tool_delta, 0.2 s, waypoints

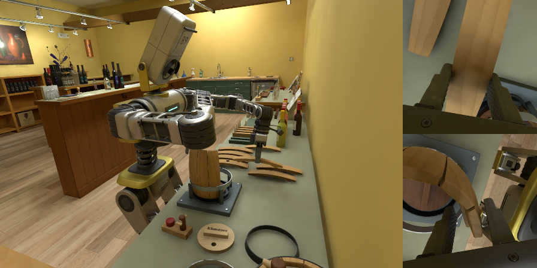R -51 337 827, -22 98 -3, -97 -22 -13, 36. L 231 434 935, -15 98 -13, -19 -16 -97, 44. Base. Camera 554, -2 31 95, 100 5 0

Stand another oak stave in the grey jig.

R494492435500500500500 L449495438453442441490 B500500500
